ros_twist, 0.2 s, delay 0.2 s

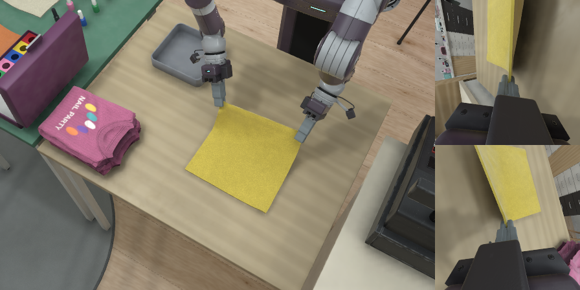R 383 -100 90, 51 41 -76, 85 -12 51, 3. L 372 167 88, 73 -10 -68, -67 9 -73, 3. Base. Camera 1090 299 1300, -42 -24 -88, -50 87 0

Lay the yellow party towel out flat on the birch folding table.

right_twist: {linear: {x: -0.093, y: -0.002, z: -0.096}, angular: {x: 0.00, y: 0.06, z: 0.03}}
right_gripper: {position: 0.000}
left_twist: {linear: {x: -0.096, y: -0.001, z: -0.090}, angular: {x: 0.00, y: 0.07, z: 0.00}}
left_gripper: {position: 0.000}
cmd_vel: {linear: {x: 0.000, y: 0.000}, angular: {z: 0.00}}
